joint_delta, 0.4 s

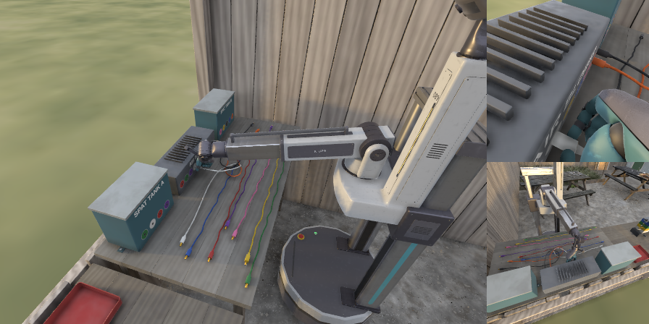R joints -6 81 209 -33 -69 117, 813 -14 39, 40 13 -91, -5 -98 -17, 0, tips 15 36 105, 19 59 103, 7 33 70, -8 28 64, -18 31 56. Torso joints 662. Base. Camera 378 944 902, 15 -77 -62, -98 -21 2

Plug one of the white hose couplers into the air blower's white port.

R499503497501498495501t500499500i500501500m500500500r500500499l499500500
